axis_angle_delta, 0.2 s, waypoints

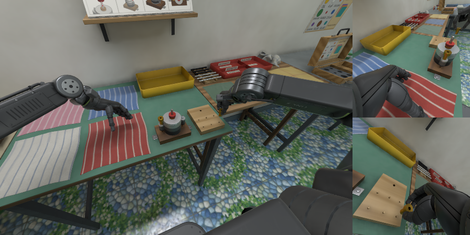R 449 -346 101, 0 0 -100, 95 -31 0, 15, tips 13 24 105, 20 52 105, 5 52 106, -8 34 49, -18 34 45. L 536 50 85, -52 -23 -83, -72 63 28, 81, tips 13 10 103, 18 -89 104, 3 -90 105, -11 -90 102, -24 -88 86. Base. Head -20 45. Camera 130 -29 468, 66 -24 -71, -34 -94 0

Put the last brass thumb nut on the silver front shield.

right position: 1.1 4.3 2.2; rotation: 0.00 0.00 1.00 16.0; gripper: 0.0; thumb: 0.1 0.9 -0.2; index: 0.0 -0.2 0.0; middle: 0.0 -0.6 -0.2; ring: 0.0 0.0 0.0; little: 0.0 0.0 0.0
left position: 0.0 0.1 0.0; rotation: -0.78 -0.40 0.49 0.4
base: 0.0 0.0 0.0
head: 0.1 -0.1
